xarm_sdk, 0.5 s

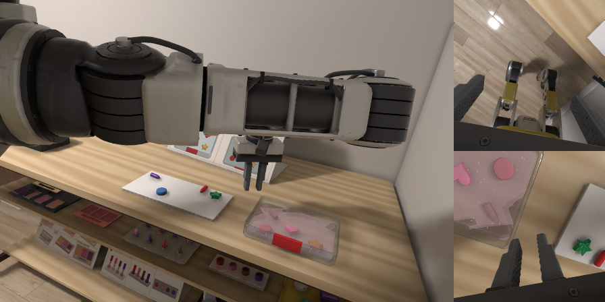R 345 -445 75, 0 0 -100, -10 100 0, 21. L 333 75 310, 0 0 -100, 0 -100 0, 110. Base. Camera -264 -298 403, 92 -11 -36, -8 -99 10
right.set_servo_cartesian([344.6, -445.1, 75.1, -179.7, 0.1, -174.5])
right.set_gripper_position(162)
left.set_servo_cartesian([333.1, 75.5, 309.5, 180.0, 0.0, 0.1])
left.set_gripper_position(850)
base.move(0.0, 0.0, 0.0)

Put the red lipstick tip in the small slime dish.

right.set_servo_cartesian([405.3, -344.8, 59.5, -180.2, 0.1, -197.7])
left.set_servo_cartesian([333.2, 75.5, 309.5, 179.9, 0.0, 0.1])
